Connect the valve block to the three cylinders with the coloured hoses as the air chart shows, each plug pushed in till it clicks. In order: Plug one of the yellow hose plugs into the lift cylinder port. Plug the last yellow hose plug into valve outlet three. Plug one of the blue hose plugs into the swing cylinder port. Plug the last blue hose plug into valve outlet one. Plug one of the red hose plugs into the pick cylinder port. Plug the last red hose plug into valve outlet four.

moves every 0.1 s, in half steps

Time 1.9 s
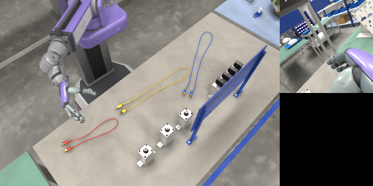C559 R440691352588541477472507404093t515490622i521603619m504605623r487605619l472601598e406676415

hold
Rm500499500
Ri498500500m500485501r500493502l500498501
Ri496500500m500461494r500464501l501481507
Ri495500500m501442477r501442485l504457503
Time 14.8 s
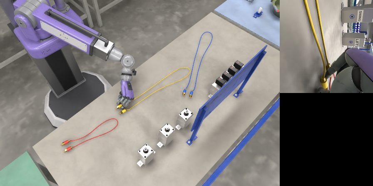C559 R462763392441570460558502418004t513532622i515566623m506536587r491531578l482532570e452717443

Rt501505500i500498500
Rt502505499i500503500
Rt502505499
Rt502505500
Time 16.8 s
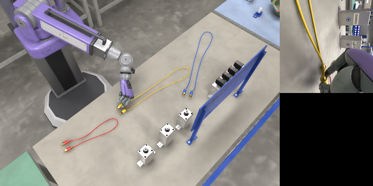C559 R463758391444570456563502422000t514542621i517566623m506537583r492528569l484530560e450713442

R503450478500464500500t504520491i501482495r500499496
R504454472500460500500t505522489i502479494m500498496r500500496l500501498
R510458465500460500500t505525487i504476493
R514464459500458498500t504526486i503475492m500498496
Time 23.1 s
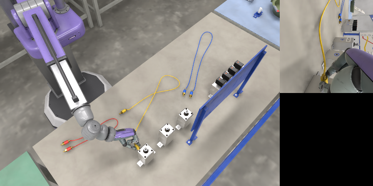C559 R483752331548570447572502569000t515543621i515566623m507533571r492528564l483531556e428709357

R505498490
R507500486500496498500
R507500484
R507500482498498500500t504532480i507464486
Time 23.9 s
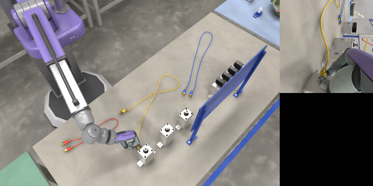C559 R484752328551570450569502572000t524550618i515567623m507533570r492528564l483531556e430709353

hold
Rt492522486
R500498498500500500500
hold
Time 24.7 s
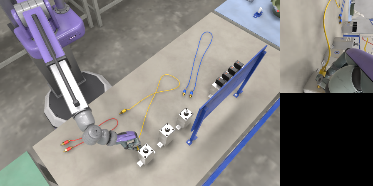C559 R485752328551570450569502572000t529550618i515566623m507532570r492528564l483531556e430709352

R496500508t499500500i500501500r500500501
R497500510500504500500t499499500r501500500
R497500510i500499500r500500499
R495500512500504500500t499499500i501500500r500500499
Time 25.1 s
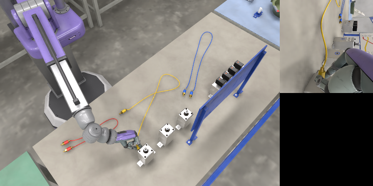C559 R485753329549570449571502571000t529548619i515569623m507532570r493528565l483531557e430710355

R495500512t499497500i501502500
R495500512500502500500t499497499i501503499
R497500510500502498500t499498499i500502499
R497500510500504498500t494493502i499501500m500500503r499501504l500500502
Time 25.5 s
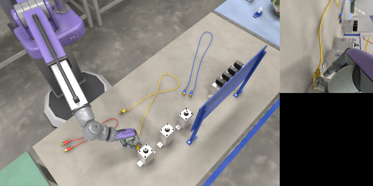C559 R484753331549570448572502570000t528545618i516571623m507532570r493528565l483531557e429710357

R496500508t491487503i499500500m500502511r499500506l500500509
R496500506t490487503i499499500m500501508r499501505l500500506
Rt493490502i500498500m500501508r499502508l499501509
R498498502t495495501i500498500m500501506
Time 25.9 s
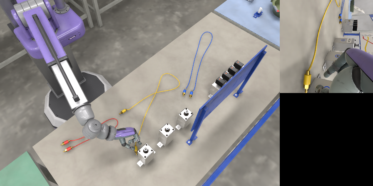C559 R484754332548570447573501569005t518532621i515570623m507533579r492530572l482531564e428710359

Ri500498500r500502506l500501506
Rt498499500i500497500
Rt499499500i500497500m499502504l500501502
R496496504500504500500t499498500i500499500l500501502
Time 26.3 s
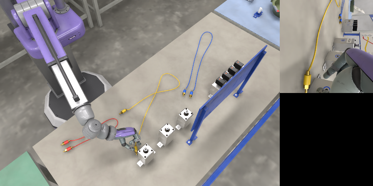C559 R484754332548570447573501569006t515530622i515567623m506535585r492532578l482532569e428710359

R495494514500516500500t500498500
R493492522498528500500
R494490528498534498500
R494490528498536498500
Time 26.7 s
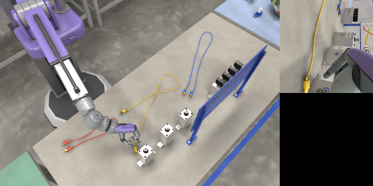C559 R482752336538569439584501554009t515528622i515567623m506536587r492532578l482532570e428709369

R494490528498536500500
R494492528496536500500
R494490528496534500500
R493490526496534498500
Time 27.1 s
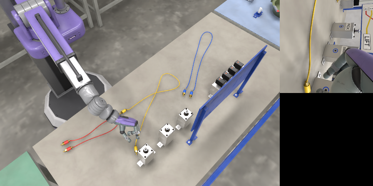C559 R481751341521568430595502531009t515528622i515567623m506536587r492532578l482532570e429708383

R493490526498534500500
R495492524498530500500
R497492514498518500500
hold
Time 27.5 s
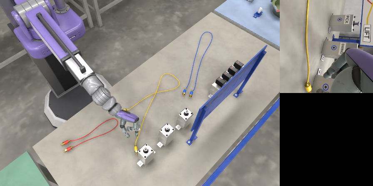C559 R480750345510567427599502515009t515528622i515567623m506536587r492532578l482532570e432707393

hold
hold
R503518480500502500500
R508536460
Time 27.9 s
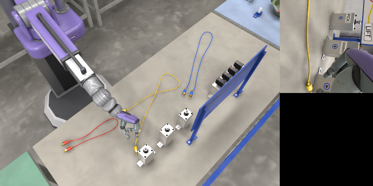C559 R480751344509567427599502515009t515528622i515567623m506536587r492532578l482532570e432708393

R509546451
R508544458500502498500
R504536470
R501530482
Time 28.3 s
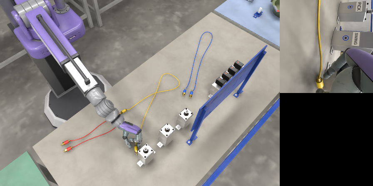C559 R482761335509567427599502513009t515528622i515567623m506536587r492532578l482532570e435716384

R500516492
R498506498
hold
hold
hold
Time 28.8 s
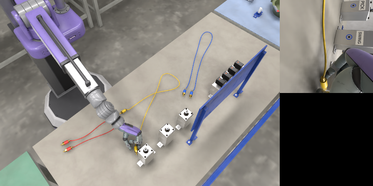C559 R482762334509567426599502513009t515528622i515567623m506536587r492532578l482532570e435718383

Rt500503500i501496499
R500500500t500505500i501494499
Ri500496499
Rt500504500i499501500
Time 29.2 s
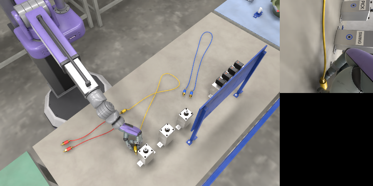C559 R482763334509567426599502513003t514531622i516563622m506536587r492532578l482532570e435719383

Rt501504500
Rt501504500i500503501
Rt501504500i500506501
Rt501505500
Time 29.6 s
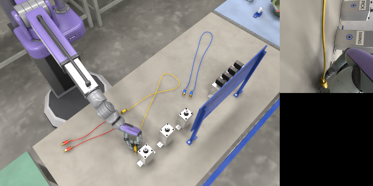C559 R482763334509567426599502513002t514534622i515566623m506536587r492532578l482532570e435719383

Rt501505500
Rt501505500
Rt501505500
Rt501505500
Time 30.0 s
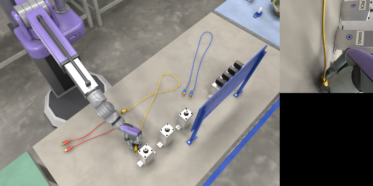C559 R482763334509567426599502513000t514538623i516569623m506536587r492532578l482532570e435719383

Rt501506499
R498500500t501507497i500491499m500500499
Rt503517492i502480496m500498496r500499496l501499497
Rt504525487i504472492
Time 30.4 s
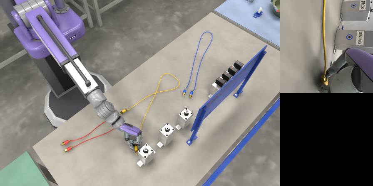C559 R482763334509567426599502513000t514540622i515565623m506537587r492532578l482532570e435719383

Rt504521490i503481495m501498496r500499496l502499496
Rt503513495i502490498m501498496r500499496l502500496
Rr500499496l502500496
Rm500498496r500499496l501499496
